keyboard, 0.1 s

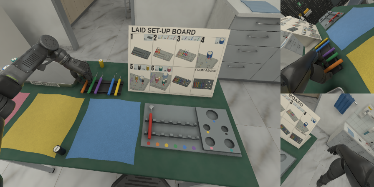R 492 251 270, 0 100 0, 10 0 100, 96, tips 15 -12 123, 21 106 124, 4 106 125, -13 107 122, -28 104 102. L -288 492 465, 1 100 0, -99 1 11, 9, tips 15 -29 124, 15 -64 126, 7 -44 74, -10 -40 66, -21 -39 59. Base. Head 6 49. Camera 517, 0 78 62, 100 1 0

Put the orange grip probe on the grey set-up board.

L> x2 thumb 0 -2 0 index 1 3 0
